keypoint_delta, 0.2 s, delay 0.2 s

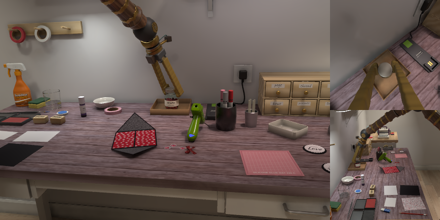R 20 334 1305, 31 88 35, 74 0 -67, 53. Camera 422, -1 31 95, 100 5 0

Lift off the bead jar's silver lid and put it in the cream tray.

R502498502506505486486504504
